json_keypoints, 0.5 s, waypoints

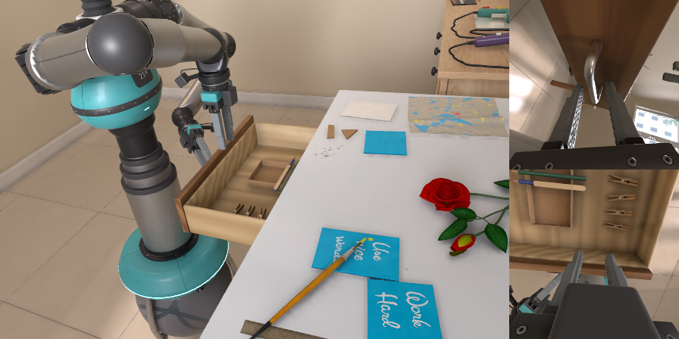R 282 -5 185, 0 1 -100, 0 -100 -1, 32. L 165 70 47, 72 -64 -27, 35 0 94, 32. Camera 714 -717 642, -38 74 -55, 92 39 -12
{"right": {"points": [281.9, -6.3, 304.6, 281.8, 20.8, 184.9, 281.7, -30.8, 184.4]}, "left": {"points": [79.0, 147.5, 79.5, 174.0, 70.2, 71.3, 155.8, 70.1, 23.0]}}

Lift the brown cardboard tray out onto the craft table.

{"right": {"points": [296.0, 8.6, 285.5, 296.0, 34.5, 165.5, 295.9, -17.2, 165.5]}, "left": {"points": [53.9, 187.4, 110.7, 146.7, 107.2, 104.7, 131.6, 110.1, 55.4]}}
